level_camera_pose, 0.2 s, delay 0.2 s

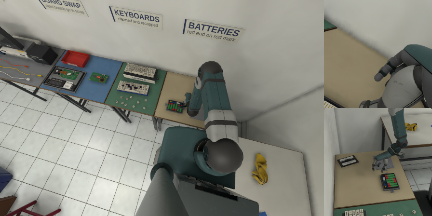R 194 975 479, -15 93 32, 27 -28 92, 26, tips 16 18 125, 15 75 125, 6 44 74. Camera 1040, 0 93 37, 100 0 0
R549744370485593532527472592026t500500500i500500500m500500500

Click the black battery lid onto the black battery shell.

R576744382504590544529457586026i500501499m500500499
